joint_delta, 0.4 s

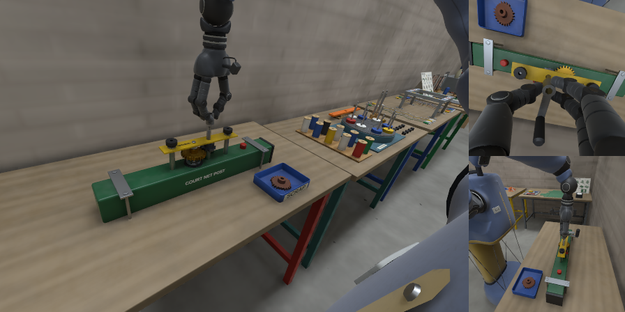R joints 138 32 -128 115 -66 31 66, 679 -179 235, 0 -1 -100, -18 98 -1, 11, tips 0 -17 175, 15 17 177, -15 17 177. Torso joints 562. Camera 152 163 472, 65 -56 -51, -60 -80 11

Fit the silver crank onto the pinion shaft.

R501511503514508479505489t500526487i500479491m500479491
